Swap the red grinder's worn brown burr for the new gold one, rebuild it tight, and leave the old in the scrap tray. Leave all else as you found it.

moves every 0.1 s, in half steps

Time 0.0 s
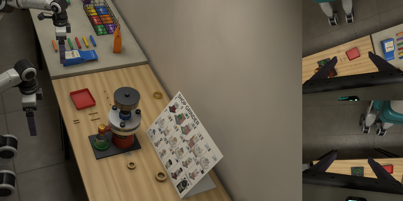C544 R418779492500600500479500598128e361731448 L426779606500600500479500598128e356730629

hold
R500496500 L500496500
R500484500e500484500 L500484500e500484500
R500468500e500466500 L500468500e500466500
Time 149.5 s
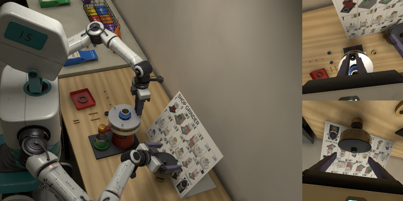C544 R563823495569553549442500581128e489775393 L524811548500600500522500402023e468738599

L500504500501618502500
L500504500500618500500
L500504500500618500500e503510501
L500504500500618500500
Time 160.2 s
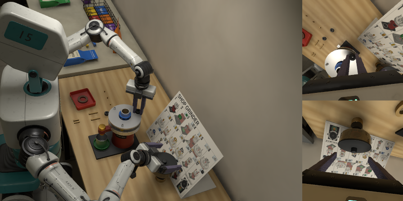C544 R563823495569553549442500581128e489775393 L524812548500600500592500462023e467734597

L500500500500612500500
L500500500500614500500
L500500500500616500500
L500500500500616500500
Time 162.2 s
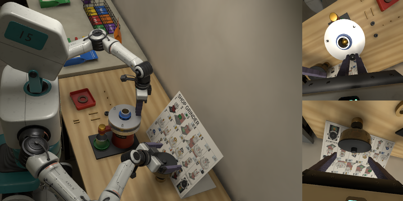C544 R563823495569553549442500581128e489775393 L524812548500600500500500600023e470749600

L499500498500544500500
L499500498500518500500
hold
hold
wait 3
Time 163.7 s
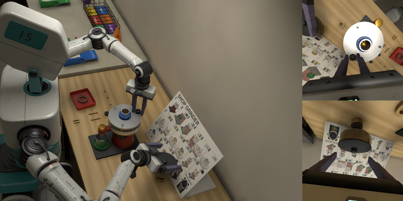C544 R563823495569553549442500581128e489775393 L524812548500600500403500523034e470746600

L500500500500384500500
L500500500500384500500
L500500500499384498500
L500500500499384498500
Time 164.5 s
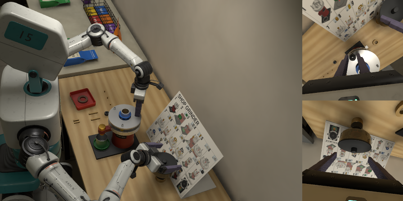C544 R563823495569553549442500581128e489775393 L524812548500600500498500400034e469740599

L500500500500384500500
L500500500500384500500
L500498500500384500500
L500500500500388500500
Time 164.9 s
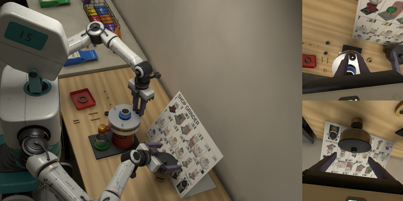C544 R563823495569553549442500581128e489775393 L524812548500600500576500435034e468737598

L500500500500404500500e497480493
L500500500500424500466
L500500500500456500500
hold
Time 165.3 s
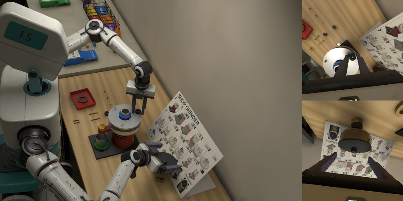C544 R563823495569553549442500581128e489775393 L524812548500600500599500486028e467734597

hold
L500500500500510500500
L500500500500550500500
L500500500500592500500
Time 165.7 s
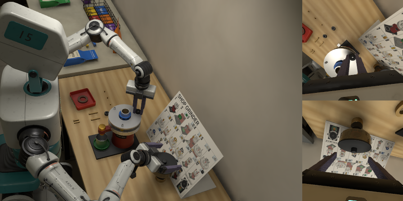C544 R563823495569553549442500581128e489775393 L524812548500600500596500471023e468735597

L500500500500612500500
L500500500500616500500
L500500500500616500500
L500500500500616500500
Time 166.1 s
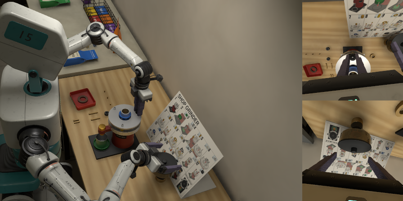C544 R563823495569553549442500581128e489775393 L524812548500600500539500408023e468739599

L500500500500616500500e503510501
L500500500500616500500
L500500500500616500500
L500500500500616500500
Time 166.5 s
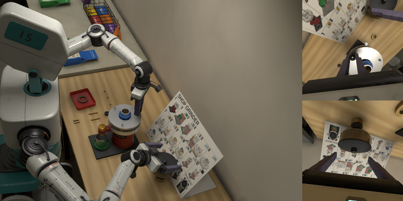C544 R563823495569553549442500581128e489775393 L524812548500600500454500411023e469742600

L500500500500616500500
L500500500500616500500
L499500498500616500500e501506502
L499500498500616500500
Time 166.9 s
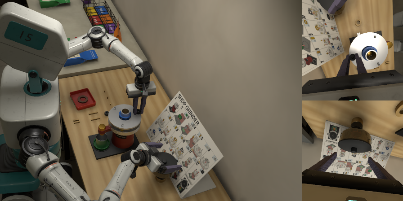C544 R563823495569553549442500581128e489775393 L524812548500600500402500480023e469745600

L499500498500616500500
L499500498500616500500
L499500498500618500500
L499500498500618500500
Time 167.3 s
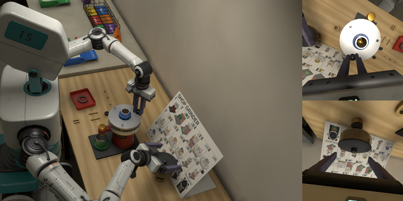C544 R563823495569553549442500581128e489775393 L524812548500600500423500563023e470747600

L499500498500616500500e500502500
L499500498500612500500
L499500498500598500500
L499500498500578500500
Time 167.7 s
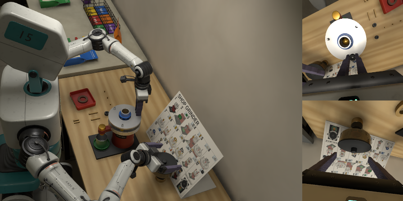C544 R563823495569553549442500581128e489775393 L524812548500600500485500599023e470749601

L499500498500546500500
hold
hold
L500500500500504500517
hold
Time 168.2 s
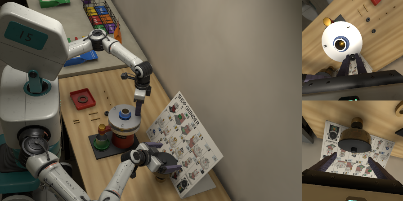C544 R563823495569553549442500581128e489775393 L524812548500600500512500599023e470749601

L500500500500504500500
hold
hold
L500500500
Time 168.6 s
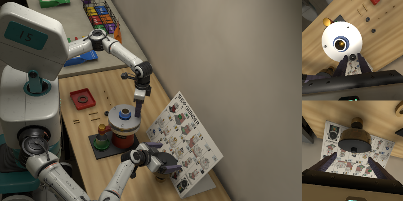C544 R563823495569553549442500581128e489775393 L524812548500600500513500599040e470749601

L500496500
L500478500
L499460503500498500500
L494458512500482500500
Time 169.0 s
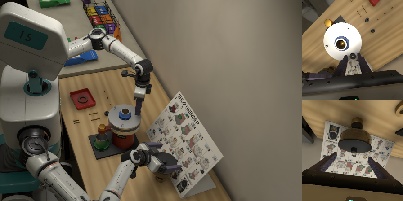C544 R563823495569553549442500581128e489775393 L524809548500600500513500599040e470747600

L490468525500460500500
L479488548500436500500
L470510570500416500500
L463528584500402500500e447506566
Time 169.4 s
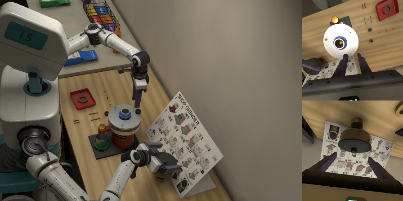C544 R563823495569553549442500581128e489775393 L519805559501600500467500594040e464746609

L461542590500394500500e439510567
L463552584498392501500e440518560
L465562579499392503500
L469572573501392502500
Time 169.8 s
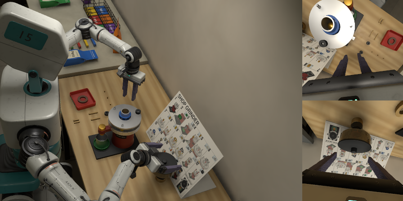C544 R563823495569553549442500581128e489775393 L511816577500600500409500540040e450749622

L471580565500390500500
L477588553500390500500
L481594543500392500500e477528516
L487596528500396500500e488526508
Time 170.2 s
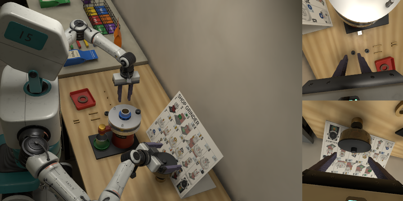C544 R563823495569553549442500581128e489776393 L506835590500600500409500459040e442757628

L493590517500404500500e497532504
L496570511502426499500
L499546503502452499500
L500522500500476500500
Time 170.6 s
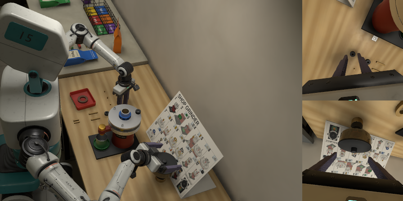C544 R563823495569553549442500581128e489776393 L505851592500600500445500416040e442762628

L500508500
hold
hold
hold
L500516500
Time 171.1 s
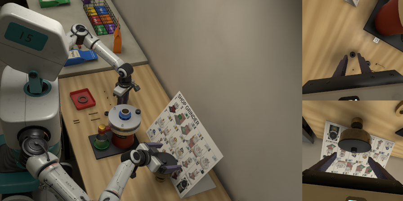C544 R563823495569553549442500581128e489776393 L505852592500600500448500415040e443763628

L500532500
L500536500
L500530500500500500460
L500516500
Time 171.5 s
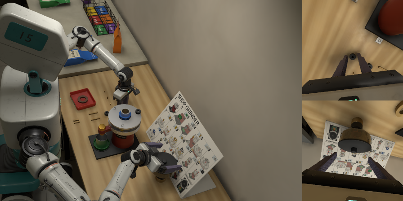C544 R563823495569553549442500581128e489776393 L505858592499600500448500415040e444766627

hold
hold
hold
hold
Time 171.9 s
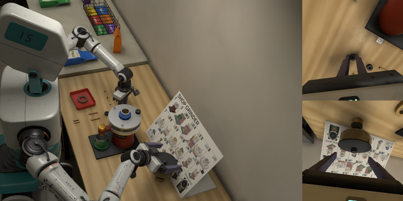C544 R563823495569553549442500581128e489776393 L505860592500600500448500415023e444766627

L500496500
L500478500500496500500
L500456500500488500500
L501434497500472500500
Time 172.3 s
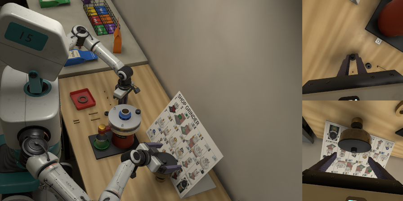C544 R563823495569553549442500581128e489776393 L505856592500600500450500413023e443764628

L501416493500458500500
L501406488500450500500
L499404485501446502500e501458497
L499404476501444502500
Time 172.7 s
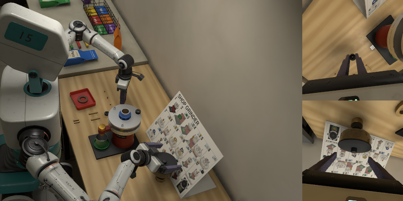C544 R563823495569553549442500581128e489776393 L505835590500600500486500401023e441757629

L501406466500444500500
L501412457500446500500
L502414448498446501500
L501422437499444503500
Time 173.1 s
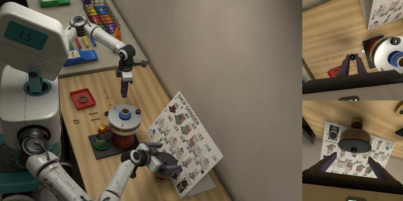C544 R563823495569553549442500581128e489775393 L505814581501600500528500404023e445748626

L502432430501444502500
L502442421500446500500e538456459
L503450414500446500500e538456455
L503462410500444500500e541458447
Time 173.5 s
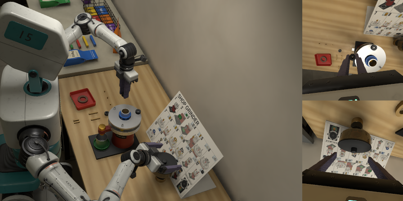C544 R563823495569553549442500581128e489775393 L505802566500600500561500421023e453739617

L503472405500444500500e542468444
L503480401497444499500e542472440
L503490401497444499500e539472434
L502502403500446500500
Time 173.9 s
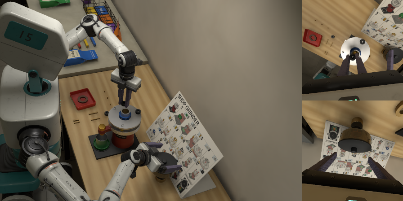C544 R563823495569553549442500581128e489775393 L506796542500600500591500458023e463732603

L503514410500448500500
L503530432497454499500
L501542455497464499500
L500542478500476500500
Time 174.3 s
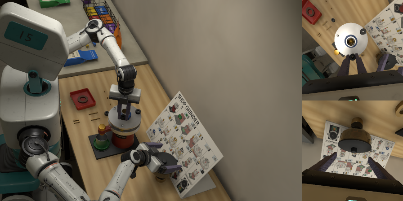C544 R563823495569553549442500581128e489775393 L506802526500600500600500491023e469731591

L501534493500486500500
L500520500499492498500
hold
hold
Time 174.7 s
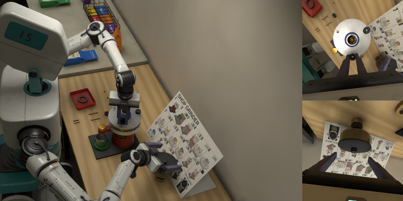C544 R563823495569553549442500581128e489775393 L506807525500600500600500498023e470732591

hold
hold
L500502500
L500506500
L500510500
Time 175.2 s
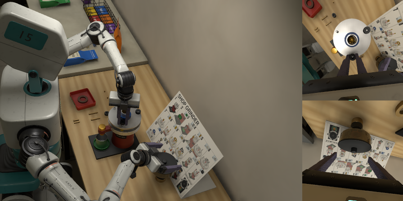C544 R563823495569553549442500581128e489775393 L506808525500600500600500498023e470732591

L500512500
L500512500
L500512500
L500516500
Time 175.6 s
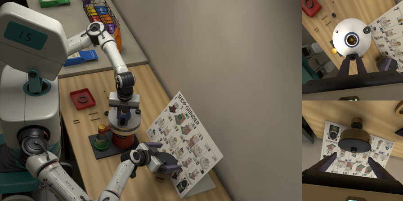C544 R563823495569553549442500581128e489775393 L506809525501600500600499498023e470733591

L500500500
hold
hold
hold
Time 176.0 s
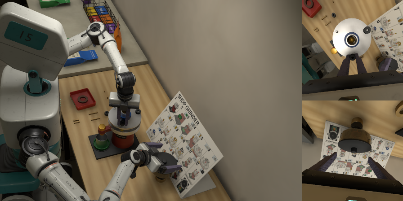C544 R563823495569553549442500581128e489775393 L506809525500600500600500498023e470733591

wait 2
L501502497
L504504498499502503500
L502506499
hold
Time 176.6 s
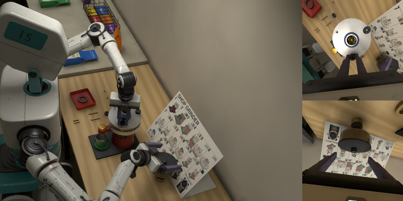C544 R563823495569553549442500581128e489775393 L506809525499600500600501497023e471734590

L500504500
L498504501
L497504499
L497500499
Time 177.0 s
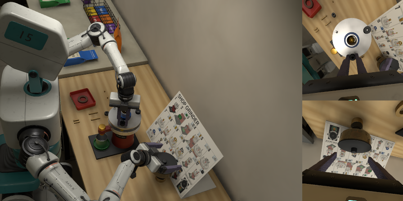C544 R563823495569553549442500581128e489775393 L506809526499600500600501497023e470734591

L496500497
L496500495
L497500495
L497500493
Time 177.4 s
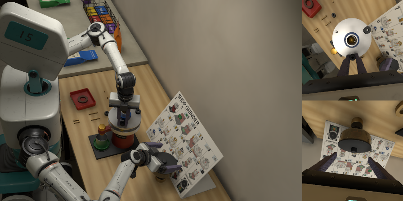C544 R563823495569553549442500581128e489775393 L506809526500600500600500497023e471733591

L499500494498500501500
L501500493
hold
L502500495
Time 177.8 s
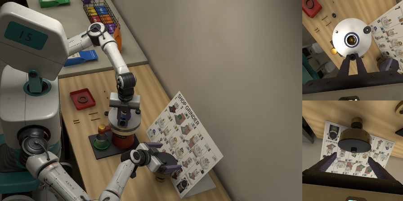C544 R563823495569553549442500581128e489775393 L506810525499600501600501498023e471734590

L503500496
hold
L501500497
L498500496
